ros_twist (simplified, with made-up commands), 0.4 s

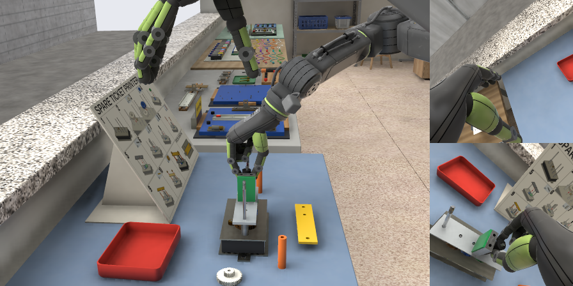R 499 -311 122, 0 0 -100, 100 -6 0, 5, tips 15 32 124, 16 60 125, 6 44 72, -10 40 64, -21 39 58. L 551 66 410, 0 0 -100, -100 0 0, 96, tips 15 12 123, 21 -106 124, 4 -106 125, -13 -107 122, -28 -104 102. Base. Camera 503 619 513, 6 -94 -33, -100 -5 -3

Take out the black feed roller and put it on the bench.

right_twist: {linear: {x: 0.001, y: -0.001, z: 0.115}, angular: {x: 0.00, y: 0.00, z: 0.00}}
right_gripper: {position: 0.000}
right_thumb: {thumb_x: 0.000, thumb_y: 0.000, thumb_z: 0.000}
right_index: {index_x: 0.001, index_y: -0.002, index_z: -0.001}
right_middle: {middle_x: 0.000, middle_y: 0.001, middle_z: -0.010}
right_ring: {ring_x: 0.000, ring_y: 0.000, ring_z: -0.010}
right_little: {little_x: 0.002, little_y: 0.002, little_z: -0.006}
left_twist: {linear: {x: 0.000, y: 0.000, z: 0.000}, angular: {x: 0.00, y: 0.00, z: 0.00}}
left_gripper: {position: 0.096}
left_thumb: {thumb_x: 0.000, thumb_y: 0.000, thumb_z: 0.000}
left_index: {index_x: 0.000, index_y: 0.000, index_z: 0.000}
left_middle: {middle_x: 0.000, middle_y: 0.000, middle_z: 0.000}
left_ring: {ring_x: 0.000, ring_y: 0.000, ring_z: 0.000}
left_little: {little_x: 0.000, little_y: 0.000, little_z: 0.000}
cmd_vel: {linear: {x: 0.000, y: 0.000}, angular: {z: 0.000}}
